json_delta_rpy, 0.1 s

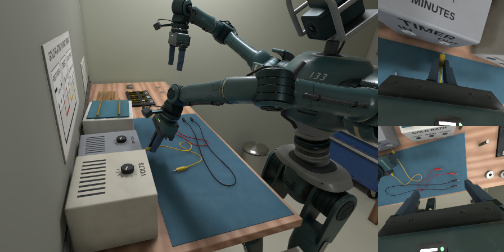R 420 -360 285, 10 0 -99, 0 -100 1, 110. L 560 -137 48, 38 -17 -91, 0 -98 18, 12. Base. Camera 702 568 453, -33 -85 -41, -94 34 5

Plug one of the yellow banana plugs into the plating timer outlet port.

{"left": {"position": {"x": 3.3, "y": 0.5, "z": -0.1}, "grip": 0.00}}
